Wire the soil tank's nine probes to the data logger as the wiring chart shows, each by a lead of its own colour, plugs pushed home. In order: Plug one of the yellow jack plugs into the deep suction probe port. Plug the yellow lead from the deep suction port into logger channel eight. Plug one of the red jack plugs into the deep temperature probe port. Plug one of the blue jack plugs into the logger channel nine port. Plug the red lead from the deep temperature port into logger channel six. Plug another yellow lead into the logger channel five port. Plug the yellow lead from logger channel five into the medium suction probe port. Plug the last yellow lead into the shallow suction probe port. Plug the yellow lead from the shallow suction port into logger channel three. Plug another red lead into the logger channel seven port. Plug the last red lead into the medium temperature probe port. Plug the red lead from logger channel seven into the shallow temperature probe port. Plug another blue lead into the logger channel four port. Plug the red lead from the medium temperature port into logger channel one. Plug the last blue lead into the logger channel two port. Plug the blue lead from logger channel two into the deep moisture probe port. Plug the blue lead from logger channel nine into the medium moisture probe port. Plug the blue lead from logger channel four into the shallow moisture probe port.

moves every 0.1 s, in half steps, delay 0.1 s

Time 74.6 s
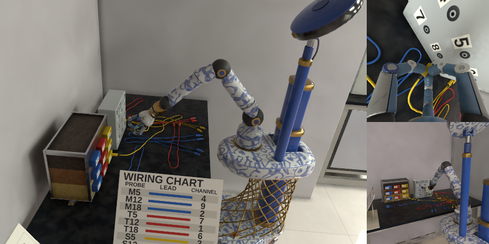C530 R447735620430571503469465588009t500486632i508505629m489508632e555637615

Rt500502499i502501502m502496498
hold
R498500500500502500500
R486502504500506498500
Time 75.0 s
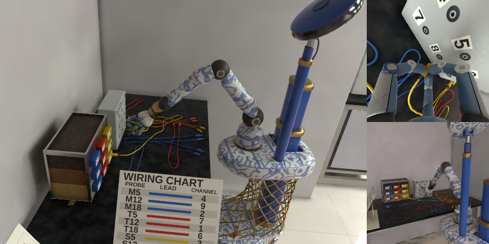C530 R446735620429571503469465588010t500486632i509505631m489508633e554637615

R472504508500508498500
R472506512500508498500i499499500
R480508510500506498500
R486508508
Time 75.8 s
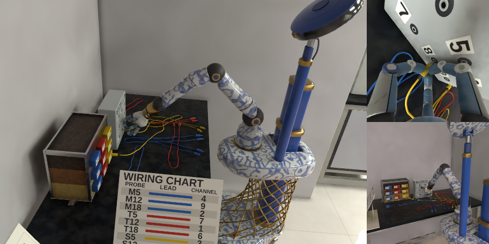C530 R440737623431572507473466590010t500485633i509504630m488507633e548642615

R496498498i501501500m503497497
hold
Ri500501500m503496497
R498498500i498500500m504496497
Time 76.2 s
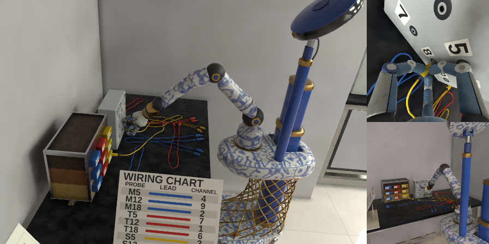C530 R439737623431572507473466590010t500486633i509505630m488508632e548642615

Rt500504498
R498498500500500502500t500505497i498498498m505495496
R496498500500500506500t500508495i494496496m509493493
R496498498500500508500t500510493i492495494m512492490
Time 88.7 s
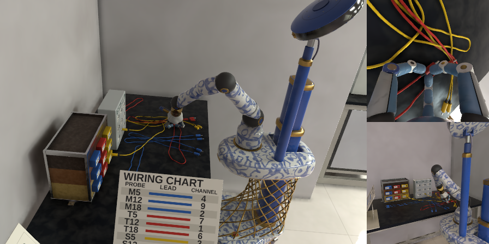C530 R504747660497586551583474550011t500486632i510506630m488509632e558642588

R500502502t500496500i504503502m497500500
Rt500494501i507504503m495501501
Rt500494501i508504503m494502501
Ri505503502m493502502
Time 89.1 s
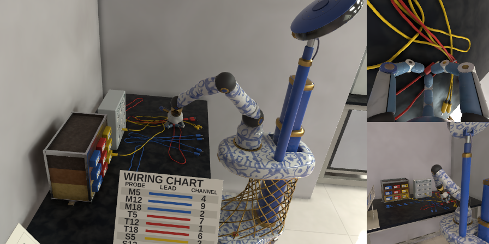C530 R504747660496586551583474550019t500482632i516509632m487509631e558642588

R500502502m493502502
Rt500498501m493501503
Rt500498501
R502502504500506500500t500498501m493501503
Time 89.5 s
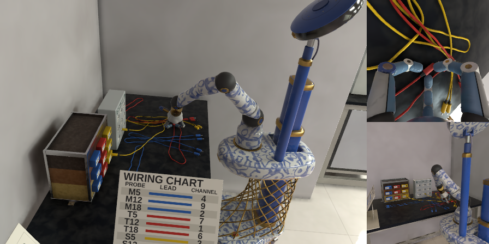C530 R504747660496586551583474550024t500480632i518511633m484510632e558642588

R502502508500512500500
R502504508
R502506504t500503500i497498499m499500501
Rt500505500i495497500m503498501
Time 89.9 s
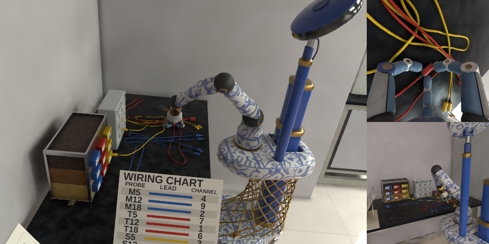C530 R504747661499586551585474545026t500479633i518511633m482510632e556643589

R502508502t500505500m504498501
R500510504502500502500t500504500i496497500
Rt500504500i499500500m504497500
Rt500499500i499499500m500499500
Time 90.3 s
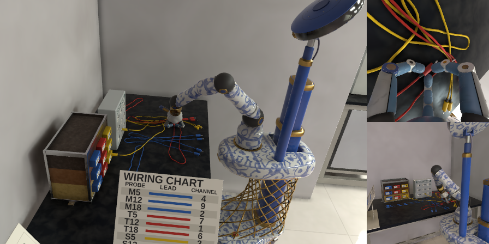C530 R504747661499586551585474545016t500485633i514508633m486509633e556643588

Rt500501499i495497498m503497498
Rt500502498i494496497m504496497
hold
hold
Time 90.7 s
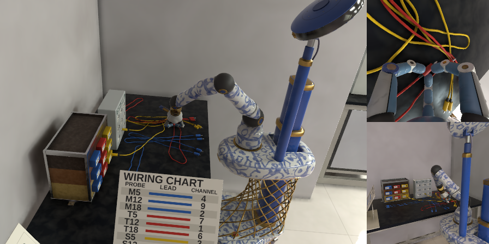C530 R504747661499586551585474545013t500486632i513508631m488508631e556644588

hold
R500486502
R500464500
R496444486502494500500i499499500m502497499
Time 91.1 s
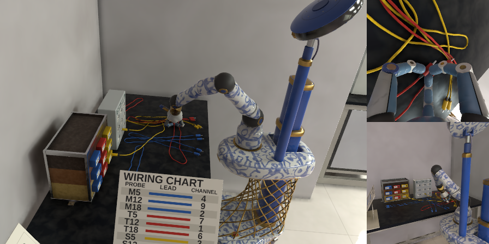C530 R504744661499586551585474545010t500485632i509505630m488508632e558642588

R488438466502488500500t500501499i500500501m501498499
R472456434504478500500t500502499
R457474408506468500500t500503499i499500500m503497498
R451484392508464502500m502497498
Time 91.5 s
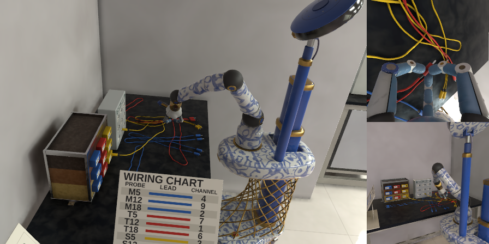C530 R499735651492585552579473555010t500485632i509505630m488508632e565638586

R453486390506462502500t500502499i499500500m502498499
R451486390506462502500
R451486390506462502500m502497498
R451486390504462504500
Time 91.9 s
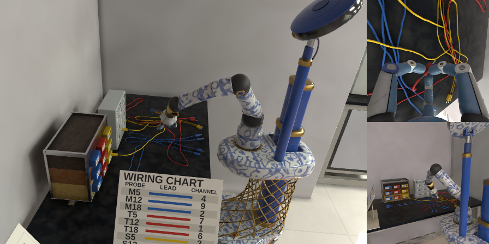C530 R487731625475582552559470575010t500486632i509505630m489508632e573640576

R451486390504462504500
R453486390504462504500
R453486390504462504500
R451484392504462506500t500502499i499499500e502508490
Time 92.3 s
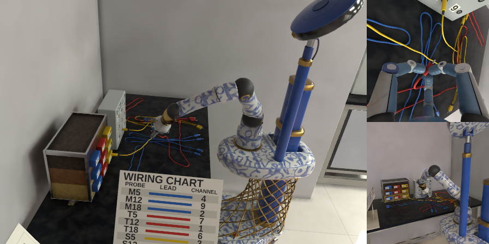C530 R476728601459579545536469588010t500486632i509505630m489508632e576642571

R451484392504460506500t500503498
R451486392502460506500i499499499m503496497
R451484392502462506500
R451484392502462508500
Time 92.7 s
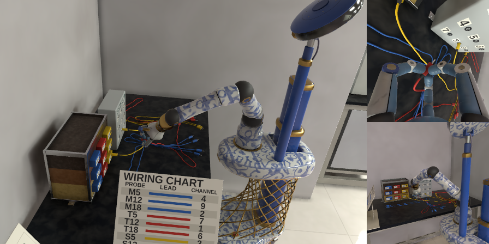C530 R465725577445576533511467594009t500486632i508504630m489508632e574645569

R451486394502460508500i499500500
R451484392502460506500
R449486392502460506500
R449494398500462508500
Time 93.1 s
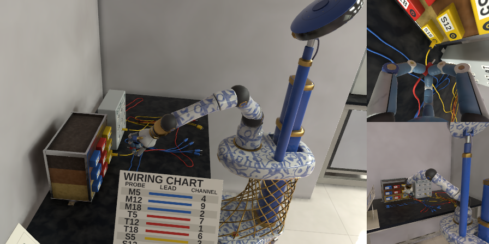C530 R455722556435574520489465593009t500486632i508505630m489508632e571648567

R449504408500466508500
R452528436498476504500
R456550464498486502500
R466554488498492502500
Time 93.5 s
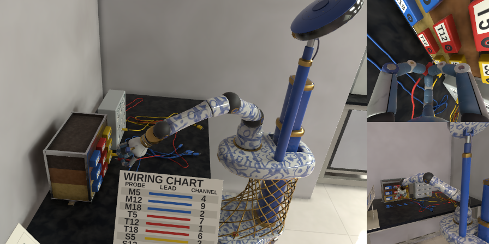C530 R444726539430572506471464589009t500486632i508505630m489508632e562657566

R476544498
R488526502i501500501m502496498
Rt500502499i501501501m501496498
hold
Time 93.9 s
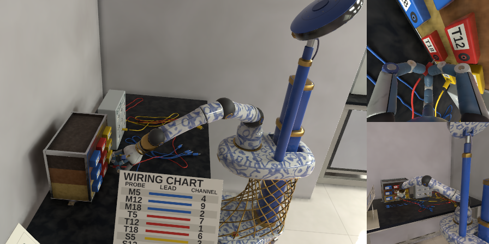C530 R440734538430571504469465588009t500486632i508505630m489508632e557664565

hold
Rm501497499
R498500500
R488506504
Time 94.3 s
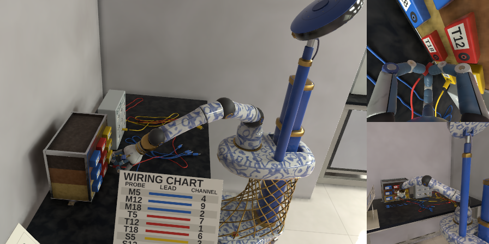C530 R440734538430571504469465588010t500486632i509505630m488508632e557664565

R480512506500500498500
R480512506
R486512506
R492510506
